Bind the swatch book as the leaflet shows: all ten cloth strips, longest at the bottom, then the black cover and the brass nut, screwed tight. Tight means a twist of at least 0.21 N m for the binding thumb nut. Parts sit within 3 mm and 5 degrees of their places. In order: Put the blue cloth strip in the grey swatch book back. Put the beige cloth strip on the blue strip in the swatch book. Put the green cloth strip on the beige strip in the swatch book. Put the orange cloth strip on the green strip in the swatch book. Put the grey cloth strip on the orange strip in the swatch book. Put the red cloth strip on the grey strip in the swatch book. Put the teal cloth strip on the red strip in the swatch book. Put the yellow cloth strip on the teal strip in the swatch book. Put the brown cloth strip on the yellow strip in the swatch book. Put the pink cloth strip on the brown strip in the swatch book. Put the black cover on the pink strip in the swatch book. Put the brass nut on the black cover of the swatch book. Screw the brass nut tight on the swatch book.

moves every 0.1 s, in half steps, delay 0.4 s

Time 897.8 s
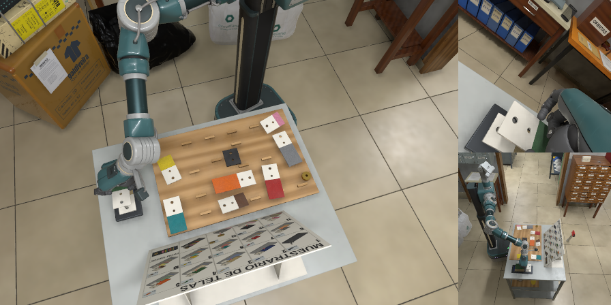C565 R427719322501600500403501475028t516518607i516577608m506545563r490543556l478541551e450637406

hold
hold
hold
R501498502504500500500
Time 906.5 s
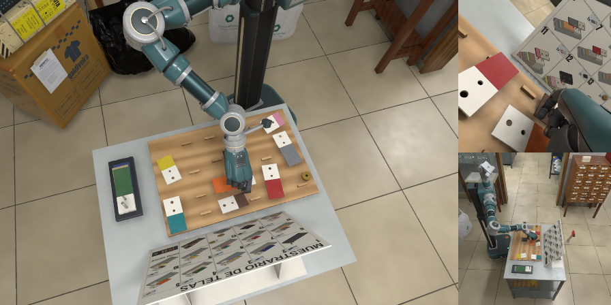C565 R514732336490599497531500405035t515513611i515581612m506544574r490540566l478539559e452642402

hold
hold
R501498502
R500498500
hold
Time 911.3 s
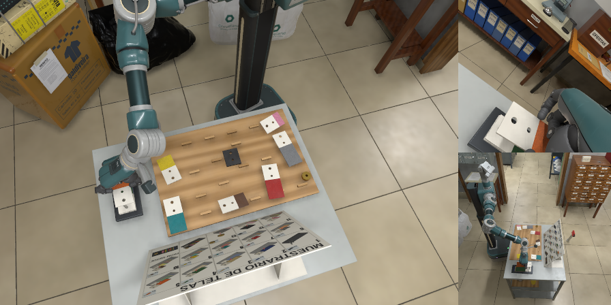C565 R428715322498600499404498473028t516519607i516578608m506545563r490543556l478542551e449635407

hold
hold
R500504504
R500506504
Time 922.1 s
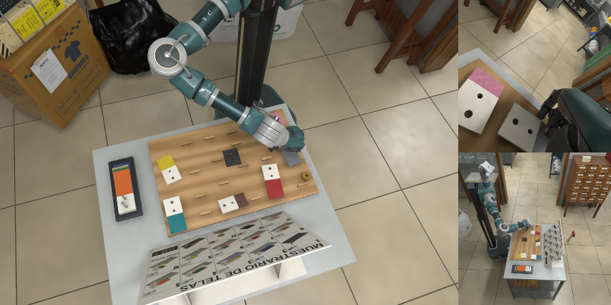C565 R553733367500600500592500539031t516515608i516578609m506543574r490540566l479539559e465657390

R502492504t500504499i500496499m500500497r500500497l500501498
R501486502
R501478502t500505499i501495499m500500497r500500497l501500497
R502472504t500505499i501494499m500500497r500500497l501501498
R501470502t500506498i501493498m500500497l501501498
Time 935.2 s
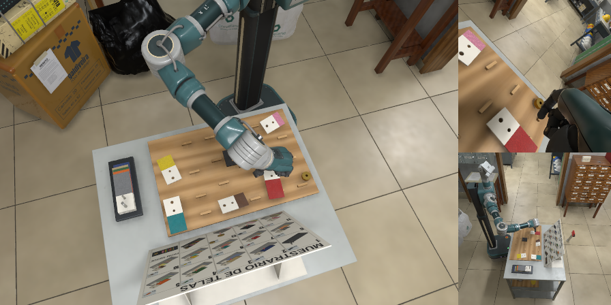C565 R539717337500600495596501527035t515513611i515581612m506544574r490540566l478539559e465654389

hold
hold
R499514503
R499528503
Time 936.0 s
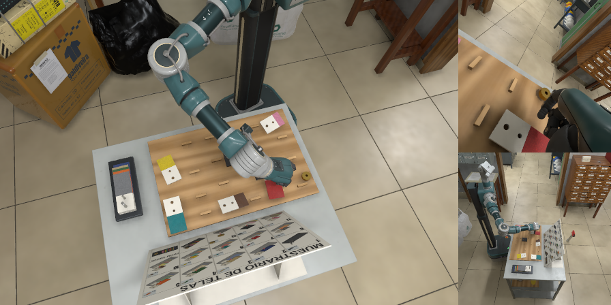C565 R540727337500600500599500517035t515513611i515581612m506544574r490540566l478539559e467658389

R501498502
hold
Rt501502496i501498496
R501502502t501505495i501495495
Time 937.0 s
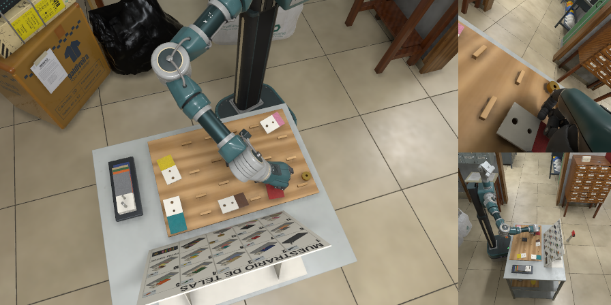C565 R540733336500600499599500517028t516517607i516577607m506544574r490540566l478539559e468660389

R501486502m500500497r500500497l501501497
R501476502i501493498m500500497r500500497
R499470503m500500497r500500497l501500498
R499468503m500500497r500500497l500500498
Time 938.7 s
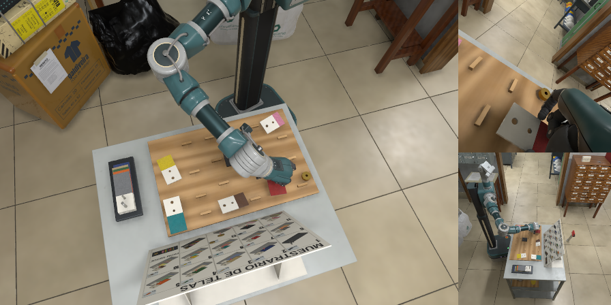C565 R540722337500600499599500517028t516518607i517577608m506545563r490543556l478542551e466656389

R445476499471454509500
R440486499473454514500
R439488497476454520500
R439490497479452522500
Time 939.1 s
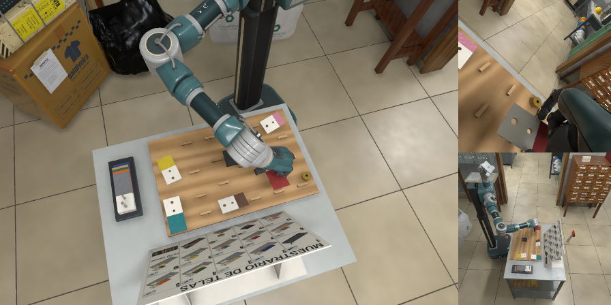C565 R535708336501599484592506540028t516518607i517577608m506545563r490543556l478542551e461649393

R437492496487452524500
R434496495494454527500
R433496493498454529500
R435496492501452530500
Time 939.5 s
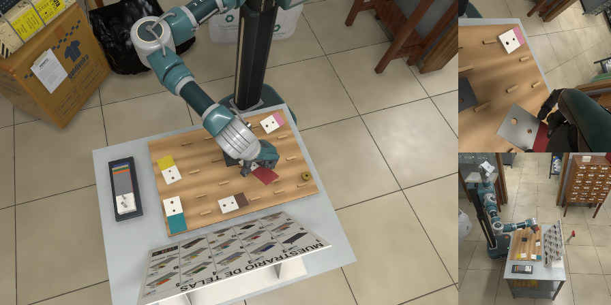C565 R521705334500593464571526566028t516518607i517577608m506545562r490543556l478542551e457645396

R435498492502452530500
R433498493504452529500
R434498495505454531500
R434498495505454531500
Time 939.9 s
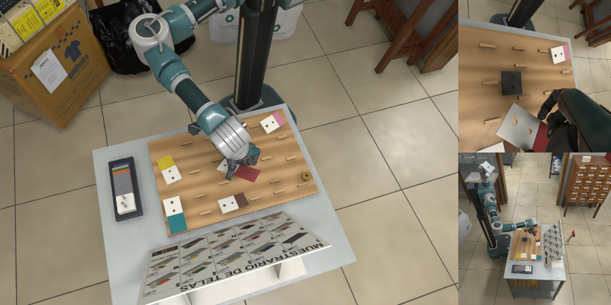C565 R507704332496591458536540584028t516518607i516577608m506545562r490543556l478542551e458645395

R435498492505452531500
R433496493505452531500
R433496493507454530500
R433498493507454530500
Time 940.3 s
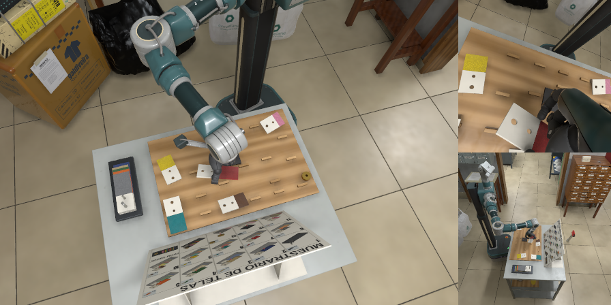C565 R492704331491591459495541591028t516518607i516577608m506545562r490543556l478542551e458646395

R433498493509452529500
R434498495509452529500
R434498495508454527500
R434498495510452526500
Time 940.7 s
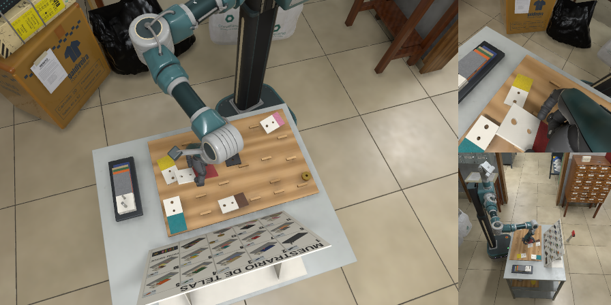C565 R477704328487590459454532583028t516518607i516577608m506545562r490543556l478542551e457644396

R433498493513452525500
R435502492518454520500
R436504489524454515500
R437506491530454508500
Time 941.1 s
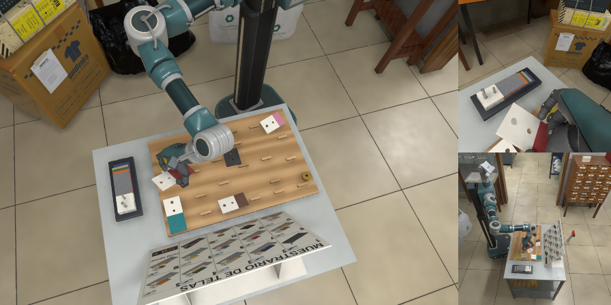C565 R462704326483590459423514562028t516518607i516577608m506545562r490543556l478542551e453641401

R437508491532454503500
R437510491532454499500
R439514492530454493500
R442524493528456489500
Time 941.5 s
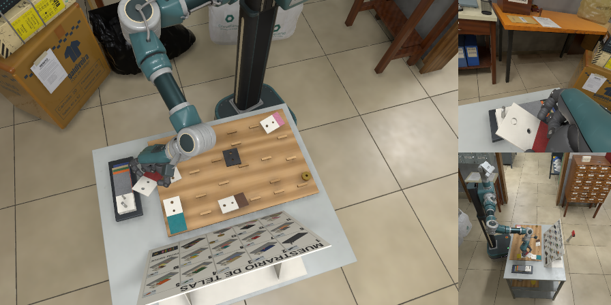C565 R447705324484593467405495531028t516518607i516577608m506545562r490543556l478542551e450637405

R451532494523460492500
R465540496513466494500
R483534501507476497500
R495516502
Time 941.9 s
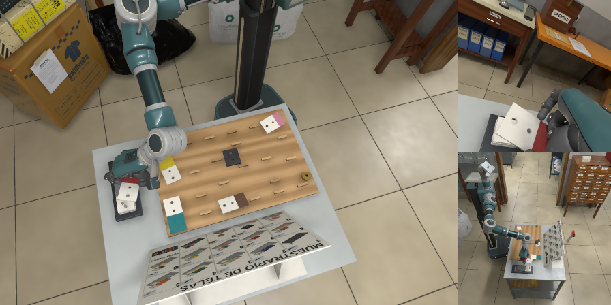C565 R434709322495599486400494495028t516518607i516577608m506545562r490543556l478542551e448634408

hold
R502498504498500501500
R502498504
hold
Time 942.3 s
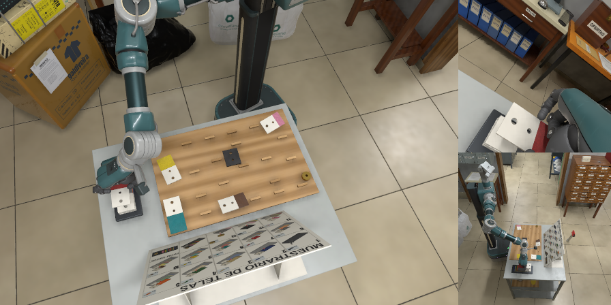C565 R427716321500600496404499473028t516518607i516577608m506545562r490543556l478542551e449634408

R501500502501500497500
R501504502505500496500
R503504501505500496500
hold
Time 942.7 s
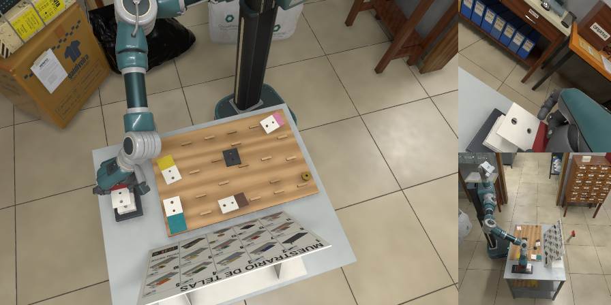C565 R427716321500600495404499473028t516518607i516577608m506545562r490543556l478542551e448634408

hold
hold
R500500504
R499502503
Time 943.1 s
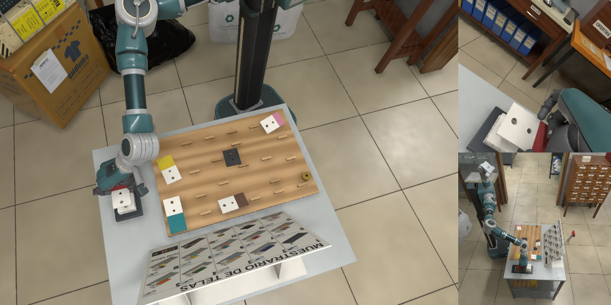C565 R427717321503600497404502472028t516518607i516577608m506545562r490543556l478542551e449635407

R499504503
R502504504
R502504504
hold
R501500502
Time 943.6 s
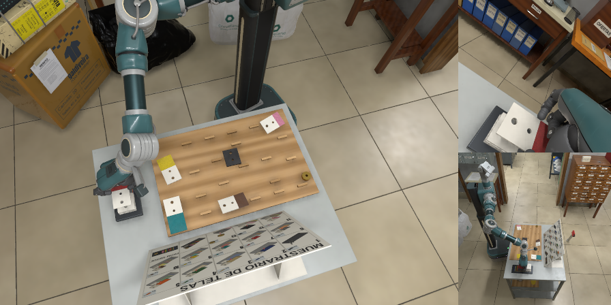C565 R427718321503600497404502472028t516518607i516577608m506545562r490543556l478542551e449635407

hold
hold
hold
R502504504
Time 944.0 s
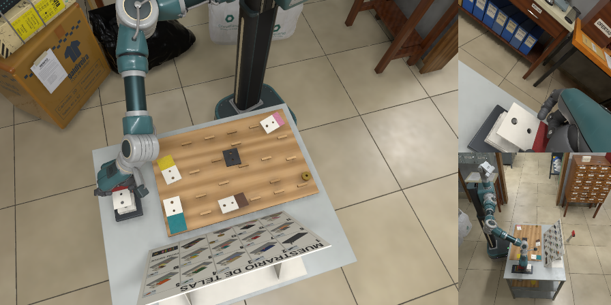C565 R427719321503600498404502472028t516518607i516577608m506545562r490543556l478542551e449635406

R502508504
R501508502
R501504502
R502504504
R502504504
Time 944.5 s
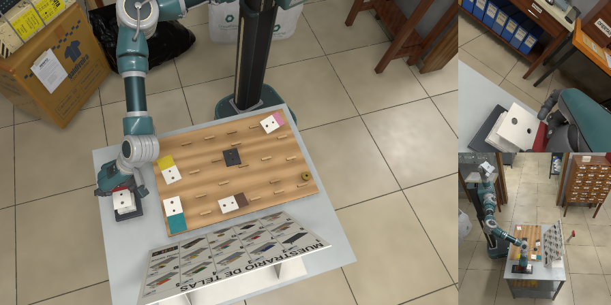C565 R427720321503600498404502472028t516518607i516577608m506545562r490543556l478542551e449636406

R502504504
R501506502
R501512502
R502520504
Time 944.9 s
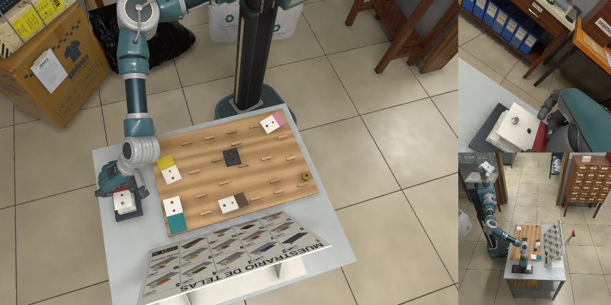C565 R427721321503600497404502472028t516518607i516577608m506545562r490543556l478542551e450636406

R502524504
R501522502
R501512502
R502502504
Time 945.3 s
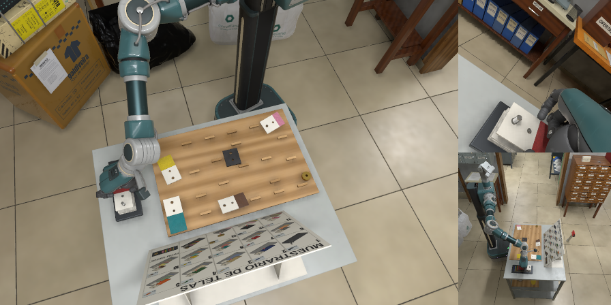C565 R427724321503600498404502472028t516518607i516577608m506545562r490543556l478542551e450638405

hold
hold
Rt499508498i501491498
Rt500503499i501497499
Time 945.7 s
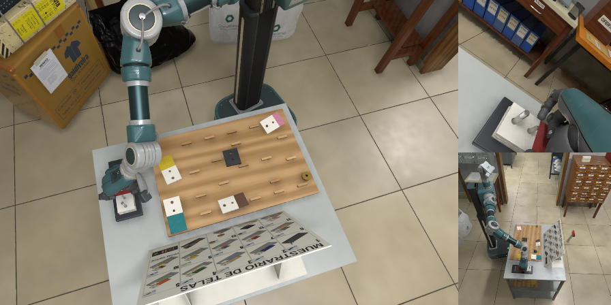C565 R427728321503600498404502472028t516518607i516577608m506545562r490543556l478542551e451639404

R501496502t500499500i500501500
hold
Rt500498501i499503502
Rt499495504i499504505m500499503r500499502l500499502
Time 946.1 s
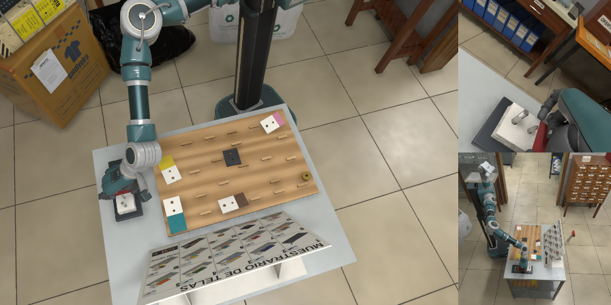C565 R427728321503600497404502472028t516518607i517577608m506545562r490543556l478542551e451639404

Ri499503504m500499506r500497504l501498503
Rm500500507r500498506l501498506
Rm500500506
R502494504m500500505l500500503
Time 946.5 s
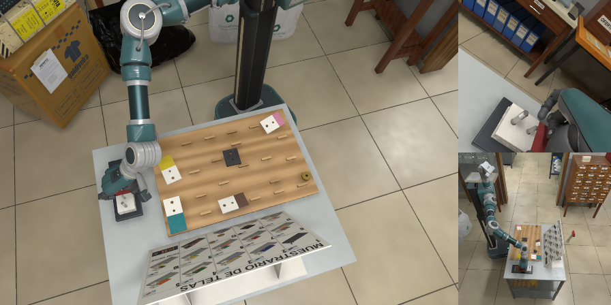C565 R427727321503600497404502472034t516514610i516581611m506544564r490542557l478541552e451639404

R502486504m500500504r500500502l500500502
R502464504500502500500r500500502
R502440504498506501500r500500502
R506418504488516508500r500500502l500500501
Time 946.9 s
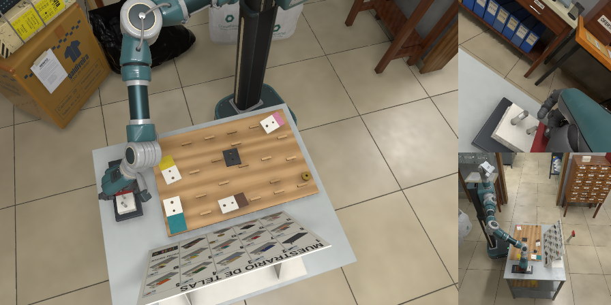C565 R427727321503600498404502472035t515513611i515582612m506544572r490541563l479539557e451639404

R517414508478528514500e488480521
R539432509470538516500e492496512
R560460510468542512500
R571482512468544508500
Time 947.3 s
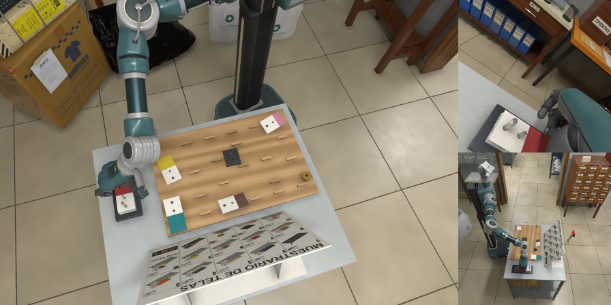C565 R428716321500600494402499478035t515513611i515582612m506544574r490541565l478539559e449634407

R576492512469546503500
R580496512472548495500
R585500512475550487500
R585502512483550481500
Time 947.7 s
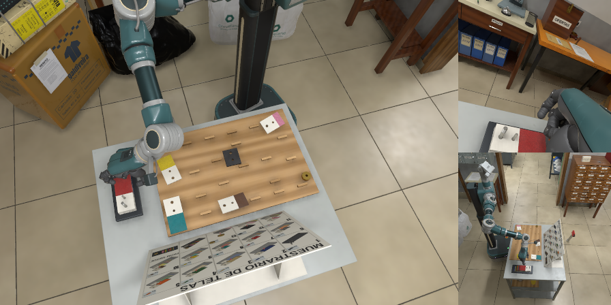C565 R438705323486596474401489510035t515513611i515582612m506544574r490541566l478539559e448634408

R584500510489550476500
R584500510491550475500
R584502510493550475500
R584502510495550474500
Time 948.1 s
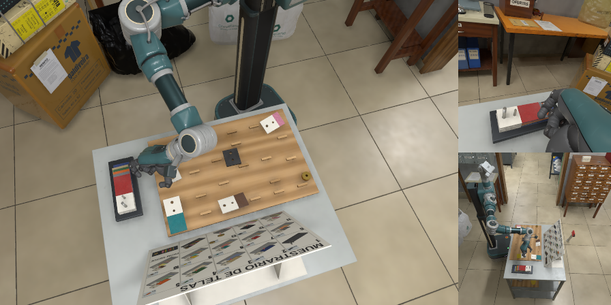C565 R455705325481591463411501546035t515513611i515582612m506544574r490541566l478539559e452640402

R582502511495548474500
R582500511493548475500
R582500511495550474500
R582500511497550475500
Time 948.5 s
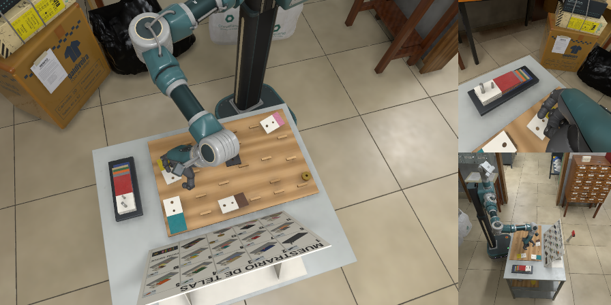C565 R473705327485592464437519575035t515513611i515582612m506544574r490541566l478539559e459646394

R582500511497550475500
R582500511496550476500
R582500511497550475500
R580500512497550475500
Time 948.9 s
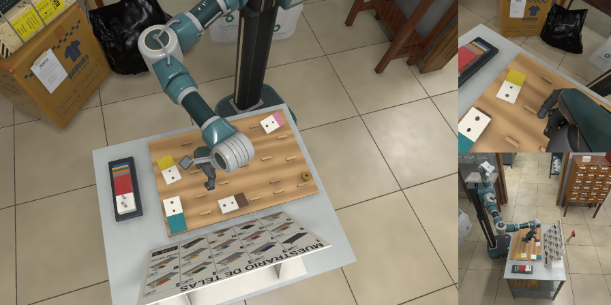C565 R493705329490594466479531593035t515513611i515582612m506544574r490541566l478539559e464650389

R580502512497550475500
R582500511499550474500
R582500511502550475500
R581502509507550477500e508508494
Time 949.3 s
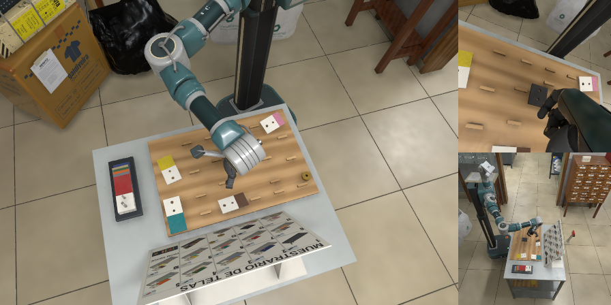C565 R509705330494594468515533593035t515513611i515582612m506544574r490541566l478539559e467652387

R579504510513548481500
R576502507519548485500
R572504505526548488500
R568514504529546496500
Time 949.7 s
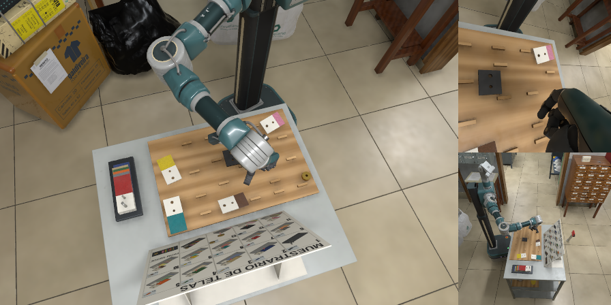C565 R529706333499597474558522578035t515513611i515582612m506544574r490541566l478539559e468654387

R563524504530544499500
R554542504530544504500
R541558503527542507500
R524562505519532507500
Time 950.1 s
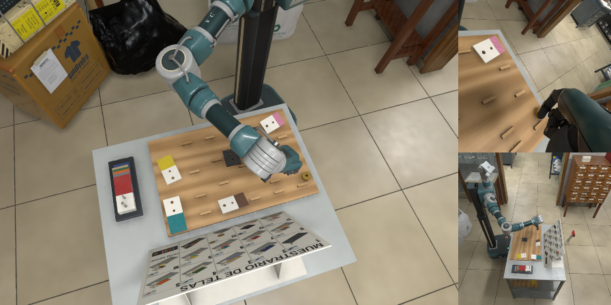C565 R543707334499600491581505558035t515513611i515582612m506544574r490541566l478539559e475659383

R511554504509520505500
R503532503502510504500
R501510502
hold
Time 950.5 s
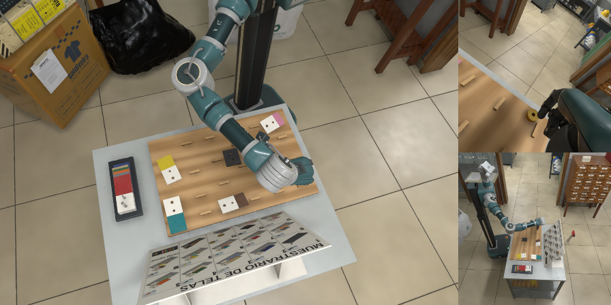C565 R552720335496599514595500531035t515513611i515582612m506544574r490541566l478539559e482665380

hold
hold
B499497500
B497491500
B495485500
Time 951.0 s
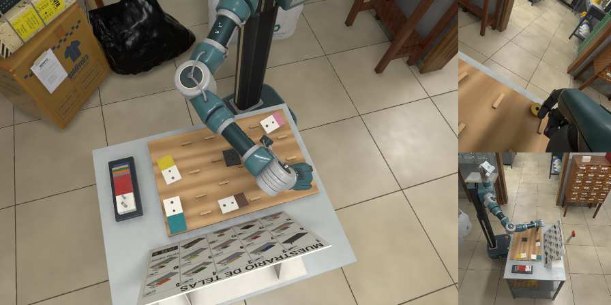C565 R552723335495599514596501528035t515513611i515582612m506544574r490541566l478539559e483667381

B494479500
B492474500
B491469500
B489464500
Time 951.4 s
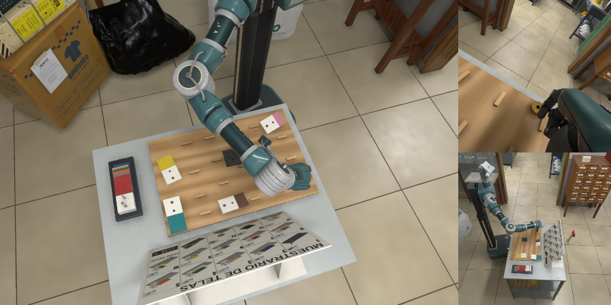C565 R549723334495599514596501528035t515513611i515582612m506544574r490541566l478539559e479667380

B488460500
B487457500
B487455500
B486453500
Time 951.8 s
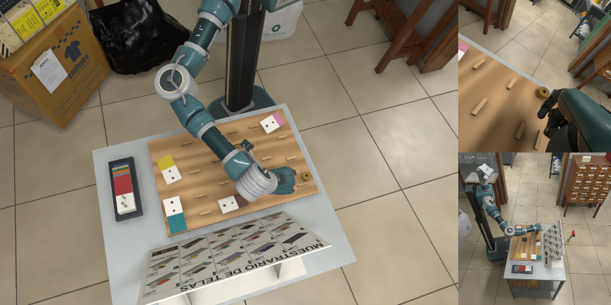C565 R536723330495599514596501528035t515513611i515582612m506544574r490541566l478539559e466667376

B485451500
B485451500
B485451500
B486452500
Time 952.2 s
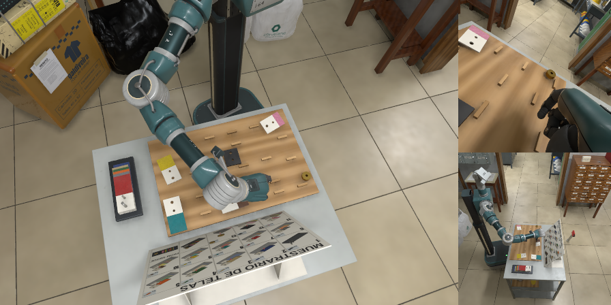C565 R516723325495599514596501528035t515513611i515582612m506544574r490541566l478539559e446667371

B486454500
B487457500
B488459500
B489463500
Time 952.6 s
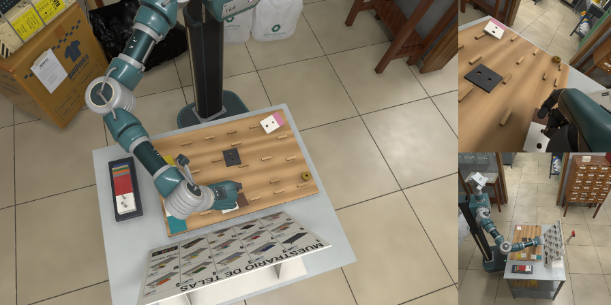C565 R491723318495599514596501528035t515513611i515582612m506544574r490541566l478539559e425667365

B490468500
B492473500
B494478500
B495483500
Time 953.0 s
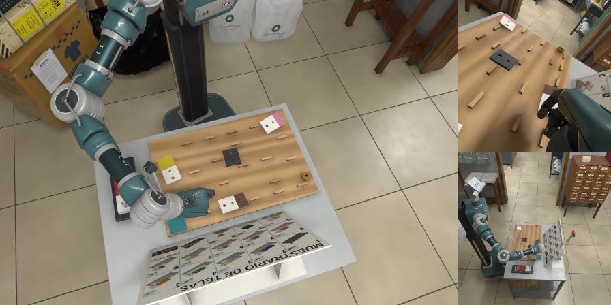C565 R476723314495599514596501528035t515513611i515582612m506544574r490541566l478539559e406667360

B496489500
hold
hold
R502498504500500500500
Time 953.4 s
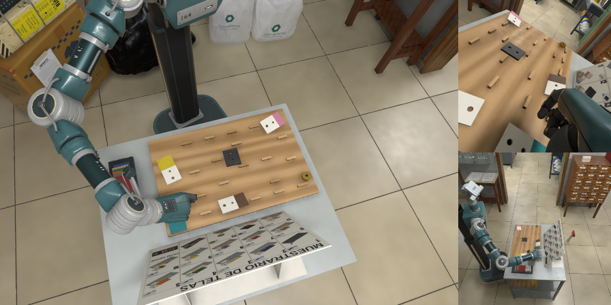C565 R466723311495599514596501528035t515513611i515582612m506544574r490541566l478539559e396667357

hold
hold
R498512495
R501526488
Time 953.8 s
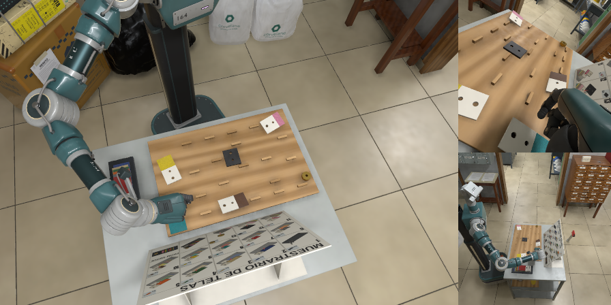C565 R465723311495599514596501528035t515513611i515582612m506544574r490541566l478539559e395667357

R502532490
R501528493499500498500
R501524497
R500520500
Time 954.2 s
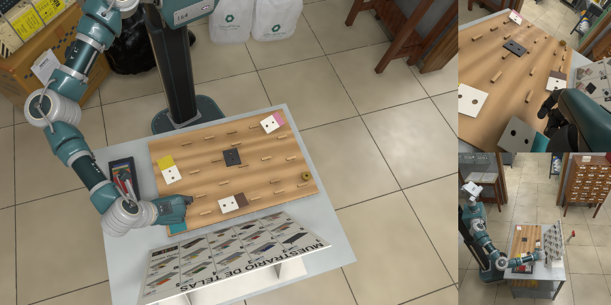C565 R464726310495599514596500528035t515513611i515582612m506544574r490541566l478539559e397668357

hold
R501502502
hold
hold
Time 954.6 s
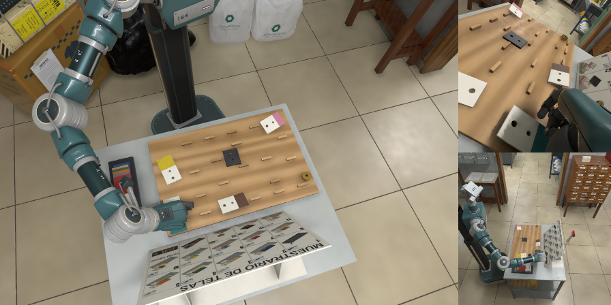C565 R464732308496599514596500528035t515513611i515582612m506544574r490541566l478539559e399670357

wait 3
R501498502
hold
hold
R501500502t500502496i500497496
R501504502t501505495i501495495
Ri501495496
Rt501505499i501496499
Rt500503500i500498500
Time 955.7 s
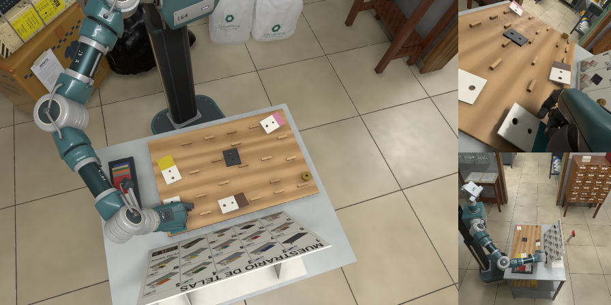C565 R464732308496599514596500528033t515514609i516579610m506544574r490541566l478539559e399671357

R500496504
R500492504t500505499i500495499m500500497r500500497l501500498
R502486504t501506498i501494498
R501476502i501493498m500500497r500500497l501500497
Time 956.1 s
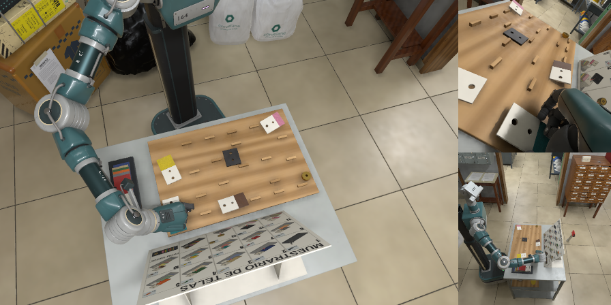C565 R465733308496599514596500528028t516517607i516577608m506544574r490541566l478539559e400671357

R501470502m500500497r500500497
R501470502t499506499m500500497l501500498
R501472502m500500497r500500497l500500498
hold
